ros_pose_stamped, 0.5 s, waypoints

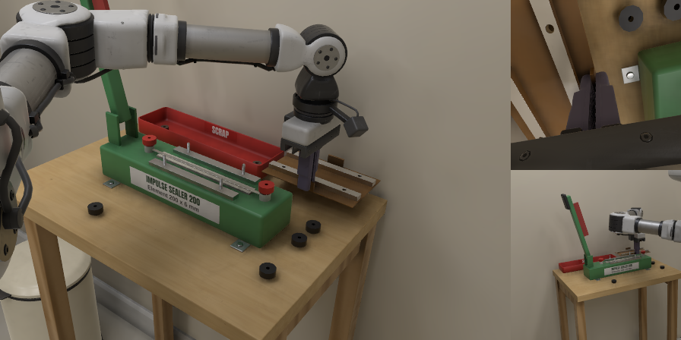R 781 -107 56, 0 0 -100, -98 18 0, 3. Base. Camera 76 -327 487, 79 36 -49, 43 -90 5
pose: {position: {x: 0.7807, y: -0.1066, z: 0.0558}, orientation: {x: 0.642, y: -0.767, z: 0.001, w: 0.001}}
gripper: {position: 0.0031}
base: {forward: 0.0000, left: 0.0000, turn_left: 0.000}

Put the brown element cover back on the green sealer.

pose: {position: {x: 0.7470, y: -0.0627, z: 0.1278}, orientation: {x: 0.642, y: -0.767, z: 0.002, w: 0.001}}
gripper: {position: 0.0000}
base: {forward: 0.0000, left: 0.0002, turn_left: 0.000}
